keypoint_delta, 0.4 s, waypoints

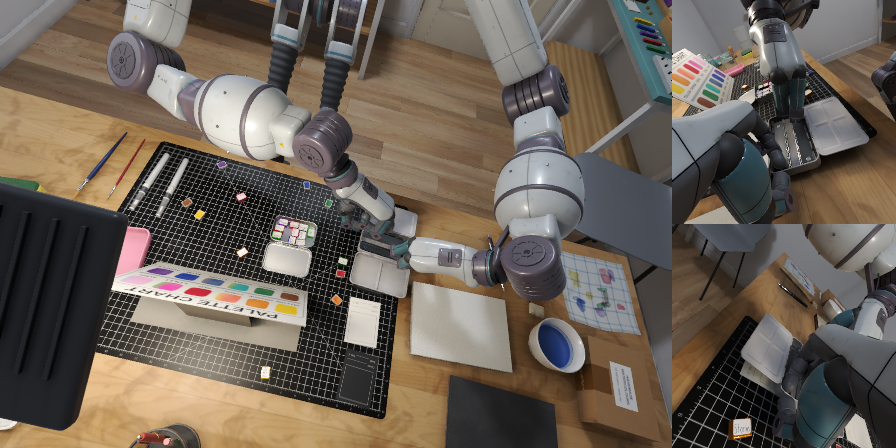R 170 644 329, 1 98 -21, 96 -7 -29, 0, tips 24 45 133, 27 72 136, 9 56 79. L 276 643 266, -4 98 21, 99 7 -12, 0, tips 24 -45 133, 27 -72 135, 9 -55 80. Base. Camera 654, 15 87 47, 99 -17 0

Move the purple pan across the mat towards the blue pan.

R501500501490500500506499496t500493501i499507500m500499513 L501500501506501497490499499t500507500i499494500m500501511 B500501500
